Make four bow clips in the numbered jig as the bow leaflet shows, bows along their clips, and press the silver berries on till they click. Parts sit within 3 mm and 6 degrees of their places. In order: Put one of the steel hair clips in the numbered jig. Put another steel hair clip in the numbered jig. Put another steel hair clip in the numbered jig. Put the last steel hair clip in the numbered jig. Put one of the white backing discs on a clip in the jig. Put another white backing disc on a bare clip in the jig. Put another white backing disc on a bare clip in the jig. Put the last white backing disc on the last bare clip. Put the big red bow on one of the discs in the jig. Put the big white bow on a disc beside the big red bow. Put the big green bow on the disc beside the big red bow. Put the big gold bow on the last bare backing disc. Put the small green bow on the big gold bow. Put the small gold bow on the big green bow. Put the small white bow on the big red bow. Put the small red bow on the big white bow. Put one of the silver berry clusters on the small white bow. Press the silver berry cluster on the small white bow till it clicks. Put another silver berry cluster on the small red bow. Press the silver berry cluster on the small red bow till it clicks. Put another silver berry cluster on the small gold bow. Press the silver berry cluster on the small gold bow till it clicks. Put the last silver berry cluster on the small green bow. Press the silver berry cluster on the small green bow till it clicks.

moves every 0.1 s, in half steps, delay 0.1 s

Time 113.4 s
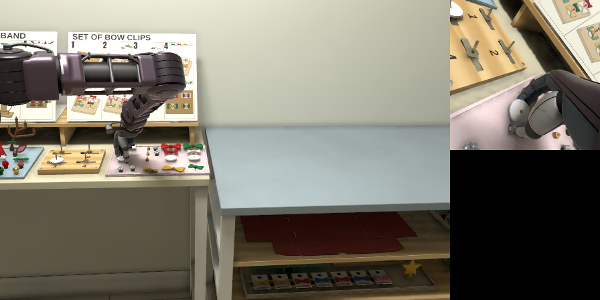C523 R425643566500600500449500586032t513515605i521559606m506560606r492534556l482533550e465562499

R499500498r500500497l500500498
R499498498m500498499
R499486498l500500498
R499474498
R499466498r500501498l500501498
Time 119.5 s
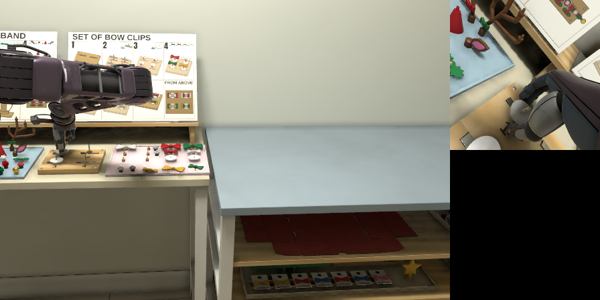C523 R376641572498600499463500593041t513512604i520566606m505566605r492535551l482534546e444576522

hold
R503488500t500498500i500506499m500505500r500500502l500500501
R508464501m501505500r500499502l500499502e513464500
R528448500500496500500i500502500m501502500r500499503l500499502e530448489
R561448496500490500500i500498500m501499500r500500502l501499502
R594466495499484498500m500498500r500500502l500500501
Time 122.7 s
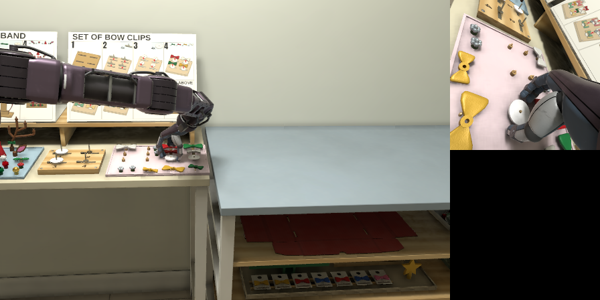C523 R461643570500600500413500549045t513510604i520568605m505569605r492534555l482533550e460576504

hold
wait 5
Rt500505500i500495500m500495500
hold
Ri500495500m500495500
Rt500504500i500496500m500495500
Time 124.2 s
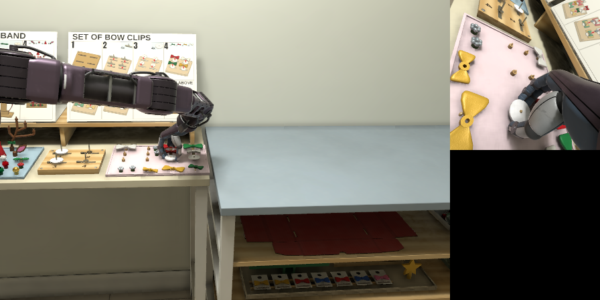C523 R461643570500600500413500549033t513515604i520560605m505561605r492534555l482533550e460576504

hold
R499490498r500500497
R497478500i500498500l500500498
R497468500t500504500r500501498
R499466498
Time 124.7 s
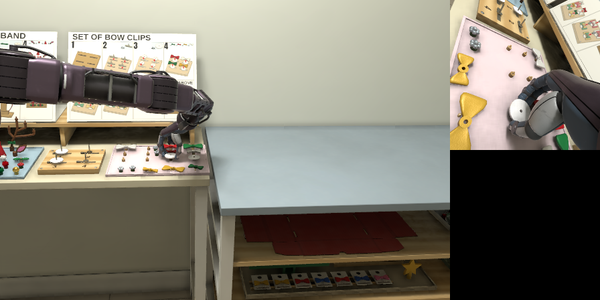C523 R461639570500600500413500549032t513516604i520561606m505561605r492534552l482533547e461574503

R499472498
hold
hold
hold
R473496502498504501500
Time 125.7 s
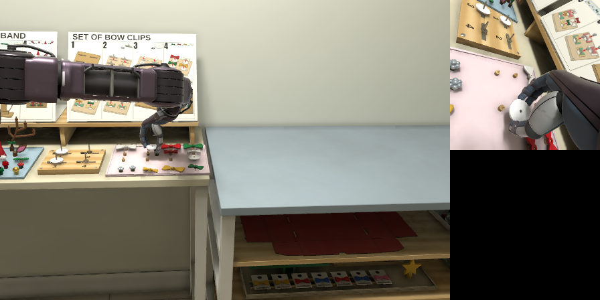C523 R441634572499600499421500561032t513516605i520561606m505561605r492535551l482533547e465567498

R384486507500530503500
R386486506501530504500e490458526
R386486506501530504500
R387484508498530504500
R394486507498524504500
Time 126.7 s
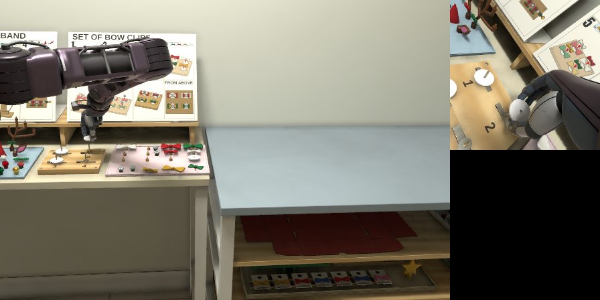C523 R398630574495600500447497585032t513516605i520561606m505561605r492535551l482533547e456557513

hold
R499500498
hold
hold
Rt501505499i499498499l500501499
R499502498
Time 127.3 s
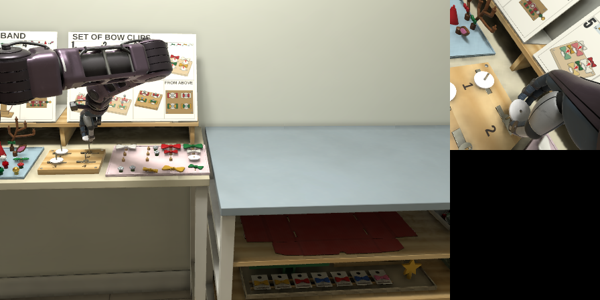C523 R397630574495600500447497585032t513516605i520561605m505561605r492535551l482533547e456558513

hold
hold
hold
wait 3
R497506500500500497500
R496514498502500493500
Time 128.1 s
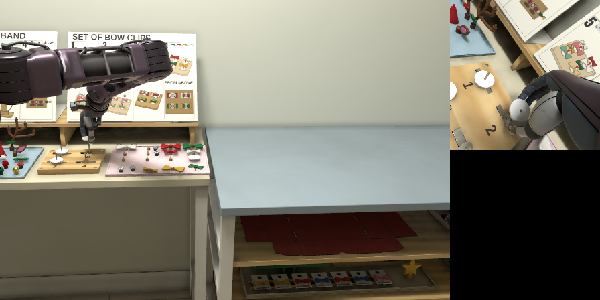C523 R398630574495600500447497585032t514517604i519561605m505561605r492535551l482534546e456558513

R496518498502500493500
R496518498502500496500
R497514500
R497510500
R496506501
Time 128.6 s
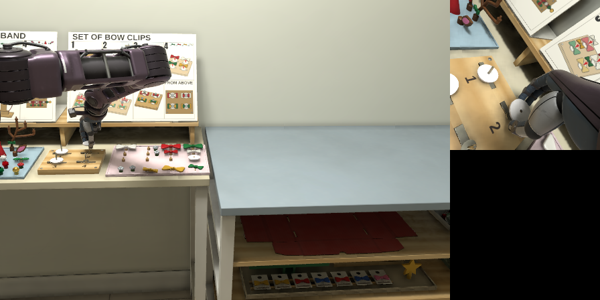C523 R397634574498600501447498585032t514517604i519561605m505561605r492535551l482534546e455561514

R497506500
R497506500
Rt499504500i500498500
hold
hold
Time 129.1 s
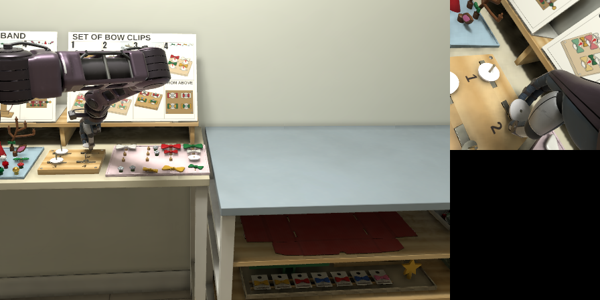C523 R397636574498600501447498585032t513516605i520561605m505561605r492535551l482534546e455562514

hold
hold
hold
R499512498
R499522498502500499500
R499526498
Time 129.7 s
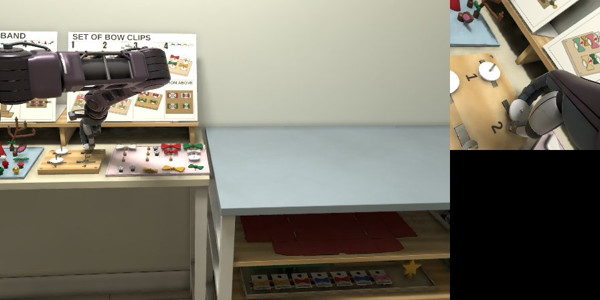C523 R397638574498600501447498585032t513516605i520561605m505561605r492535551l482534546e455564514

R497520500
R497512500
hold
hold
hold
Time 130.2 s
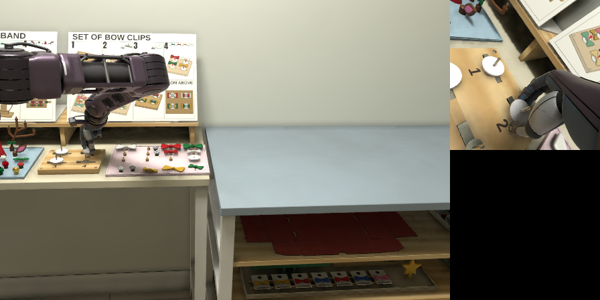C523 R397640574499600502447498585032t512516605i520561605m505561605r492535551l482534546e454566515

Rt501502500i500499500m500499500
Rt501500500i500500501m500499500
Rt500498500i500502500m500502500
Rt500495500i500504500m500504500
Rt500495500i500505500m500505500
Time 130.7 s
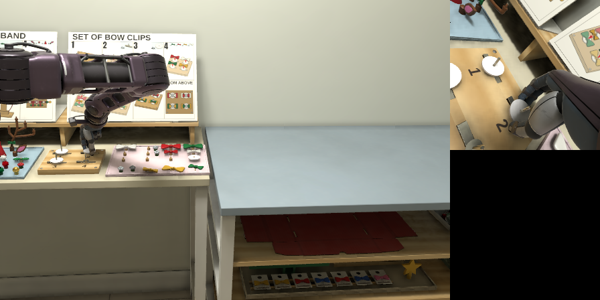C523 R397640575499600502447498585035t513515605i520563606m505563605r492535551l482534546e454566515

Rm500503500
Rt500496500i500502500
Rt500496500
Rt500496500
Rt500496500
Rt500496500
Rt500496500
hold
R502498499t500496500i500501500m500502500r500500501l500500501
R510482497500502500500r500500502e509482492
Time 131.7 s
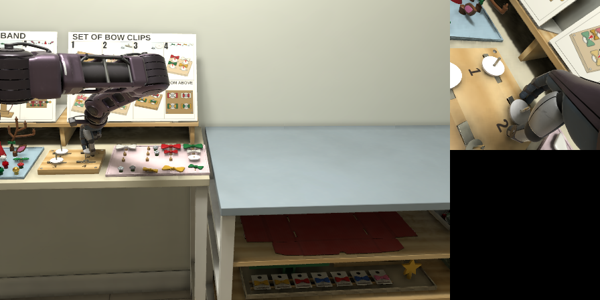C523 R397640574499600501447498585044t512510604i520566606m505566605r492535551l482534546e454566514

R524464498500506500500t500498500i500501500r500499503l500500502e515466487
R553466498500518500500t500502500e526472471
R577482496500530500500t500503500i500501500
R587494496500538500500t500503500r500500502l500500501
R583502497500540500500l500500501
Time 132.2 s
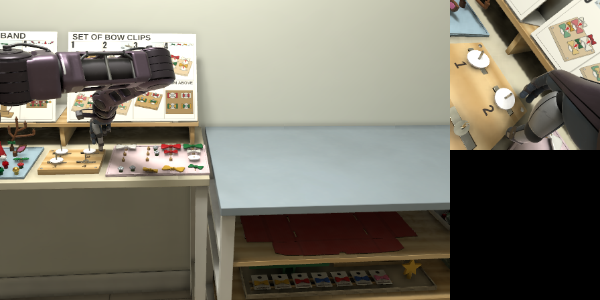C523 R409635574499600502460498592046t512509605i520568606m505568605r492534554l482534548e461562507

R576500497499540498500l500499502
R573500497499540498500
R569500495499540498500
R567500497500540500500
R566500498500540500500e511502478
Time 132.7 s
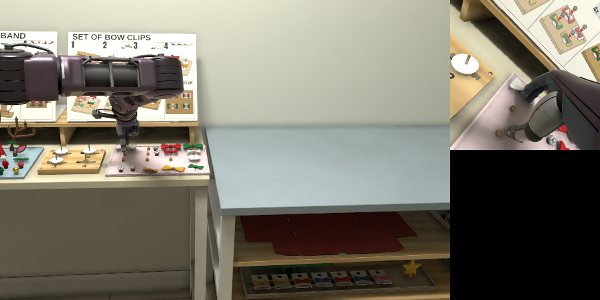C523 R428635573499600501493499600045t512510605i520568606m505568605r492534556l482533550e465565498

R563500498502540499500e507502484
R563498498500540497500
R564498496499538498500
R566500498499538498500
R566500498499540498500
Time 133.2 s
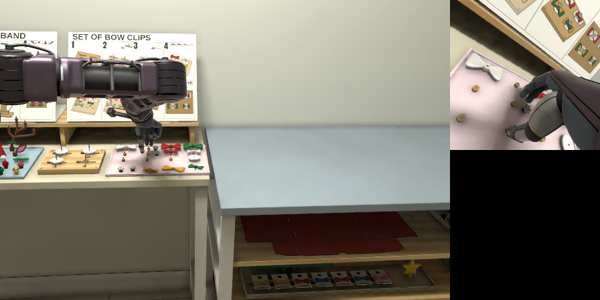C523 R445636573499600501527499596045t512510605i520568606m505568605r492534556l482533550e467566494

R566500498500540500500
R569500495500540500500
R574500496499540498500e502498496
R574498496499538498500e500496503
R577498499499538498500e498496507
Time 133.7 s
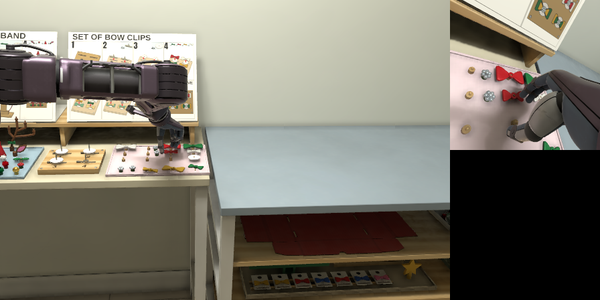C523 R463636572500600500558500582045t512510605i520568606m505568605r492534556l482533550e467566493

R577498496499534498500
R567500497500528497500
R550500498502518499500
R526498500502510499500
hold
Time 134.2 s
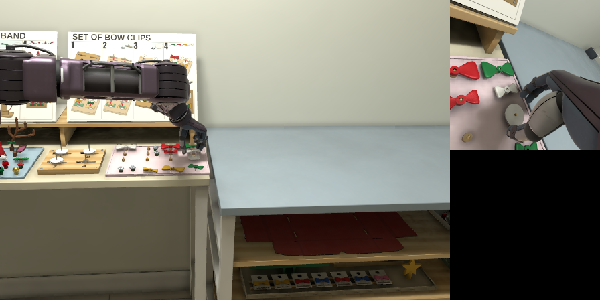C523 R479636572500600500575500566045t512510605i520568606m505568605r492534556l482533550e467566494

R499498498
hold
hold
R497512497
R493522495
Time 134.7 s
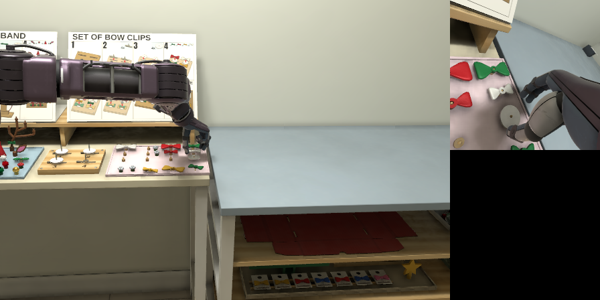C523 R479637572500600500576500565045t512510605i520568606m505568605r492534556l482533550e467567494

R493526495
R496522498
R499516498
R497512500
hold
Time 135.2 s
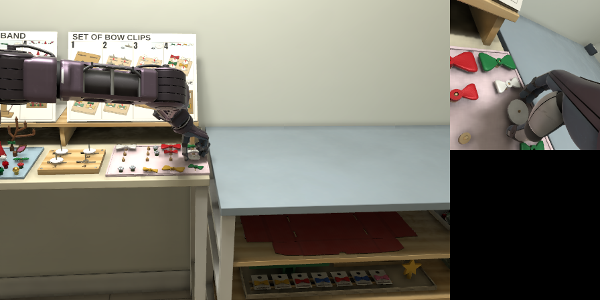C523 R479642572500600500576500565045t512510605i520568606m505568605r492534556l482533550e466569495

hold
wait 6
Rt500505500i500495500m500495500
hold
Rt500505500i500495500m500495500
Rt500504500i500494500m500495500
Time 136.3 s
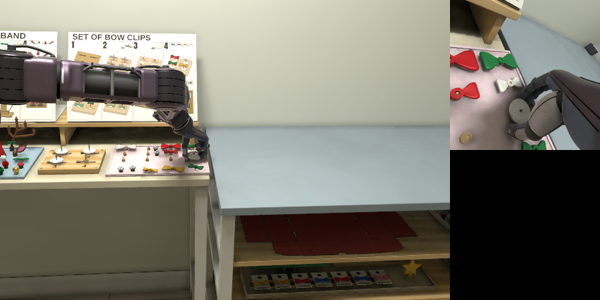C523 R479642572500600500576500565037t513514605i520564606m505564605r492534556l482533550e466570495

Rt500504500i500494500m500495500
Rt500501500i500494500m500495500
Rt500502499i500497499m500499499
Rt501505499i500497499m500499499r500500498l501500498
R496490498
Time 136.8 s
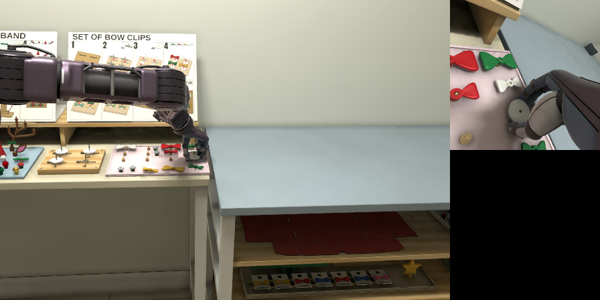C523 R479643572500600500576500565032t512515604i520560606m505560605r492534555l482533550e466570495

R496478498r500500497
R499468498m500498500l500500498
R499466498r500500498
R499472498i499496499l500501499
R497484500
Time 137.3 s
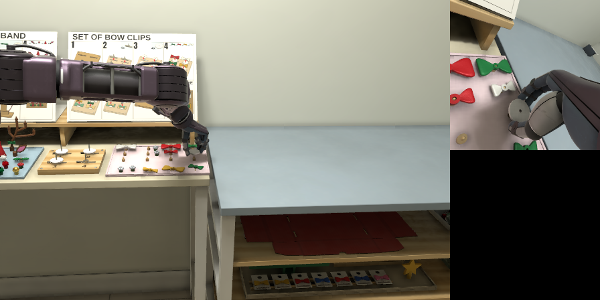C523 R479636572500600500576500565032t513516604i520560606m505560605r492534552l482533547e467567493

R497494500r499501499l500501499
hold
hold
R476496496500496500500e502492499
R451494491500494500500
R422490487500490500500
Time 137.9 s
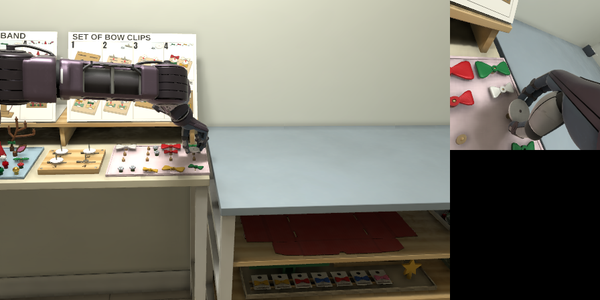C523 R476636571500600500575500566032t513516604i520560605m505560605r491534551l482534546e468566493

R405490482499486498500
R397490481499482498500
R394490481499480498500e498496507
R392490482500478500500e496496511
R391490481500476500500e494498515
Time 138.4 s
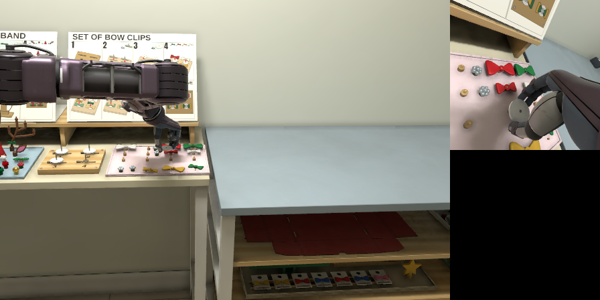C523 R453633567502600500565499576032t513516604i520560605m505560605r491534551l482534546e467565493

R389490482500476500500e489502525
R392490482499476498500
R392490482499476498500
R394490481500476500500e475484549
R392490482500478500500e465466565
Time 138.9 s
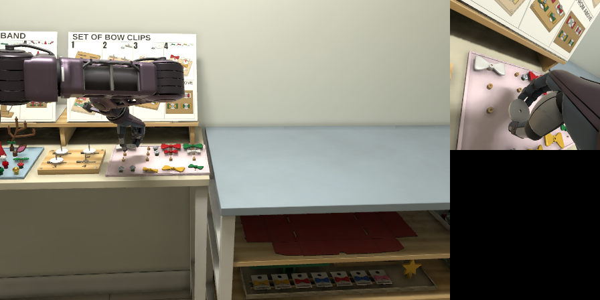C523 R427631562503600501548498588032t513516604i520560605m505560605r491534551l482534546e463565502

R394488481500480500500e453448578
R404490484499484498500e449454576
R420492485499488498500e445458566
R439498488500492500500e452468552
R457504492500494500500e462472539
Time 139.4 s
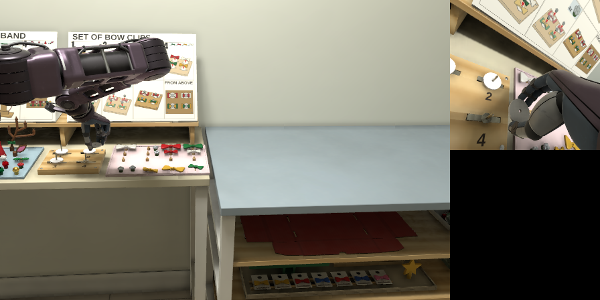C523 R404629558503600501535498594032t513516604i520560605m505560605r491534551l482534546e451555519

R477504498
R492500499
hold
hold
Rt499504500i500497500
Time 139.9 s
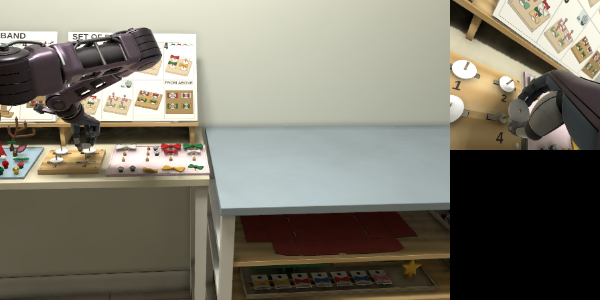C523 R400630557503600501533498594032t513516604i520560605m505560605r491534551l482534546e448553521

hold
hold
hold
R497508500501500502500t501505499
R496516498
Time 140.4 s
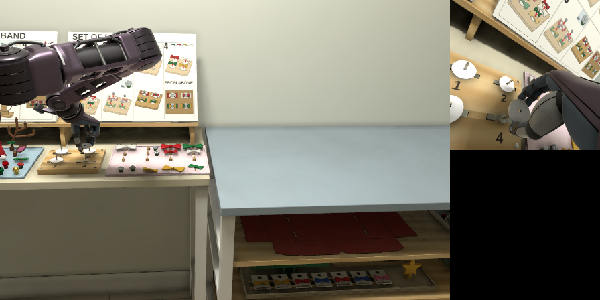C523 R400630557503600501533498594032t512515605i520560606m505560605r491534551l482534546e448553521

R496522498501500502500
R497520497501500502500
R499516498
R500510500
R500508500
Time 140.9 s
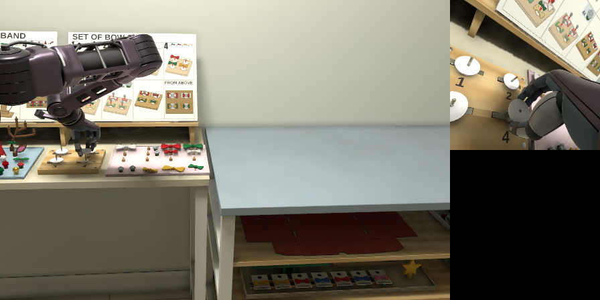C523 R400634557501600502534498594031t512516604i520560606m505560605r491534551l482534546e448557521

R500506500
R500506500
R497504500
Rt502505500i499497499m500498499
hold
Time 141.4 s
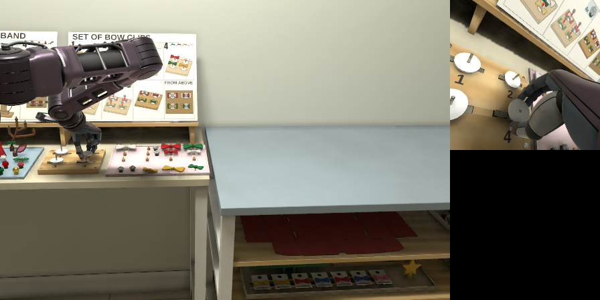C523 R400636557501600502534497594031t512516604i520560606m505560605r491534551l482534546e448558521

hold
R499510498
R499522498e495512504
R497526500e492514506
R497520500
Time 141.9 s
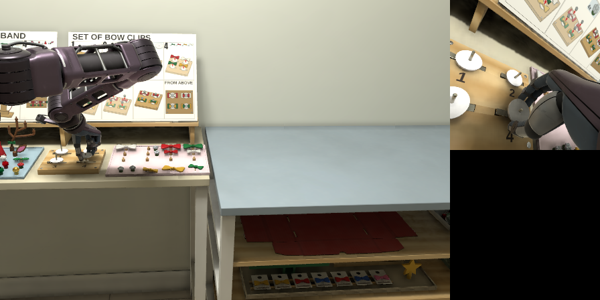C523 R400639557501600502533497594031t513515605i520560605m505559605r491534551l482534546e447560522

R497512500
hold
hold
Rt500503500i500498500m500499500
Rt500501500i500499500m500499500
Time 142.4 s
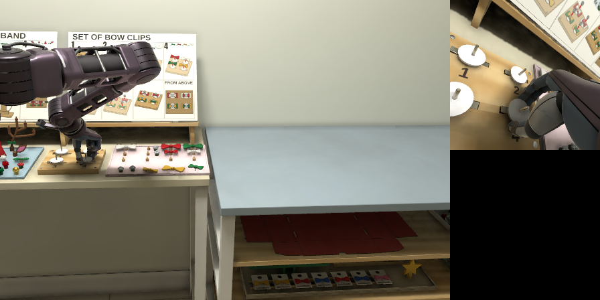C523 R400640557501600502534498594032t513515605i520560605m505559605r491534551l482534546e447561522

Rt500499500i500501500m500501500
Rt500497500i500503500m500503500
Rt500494500i500505500m500505500
Ri500505500m500506500r500500502l500500501
Rr500499502l500499502
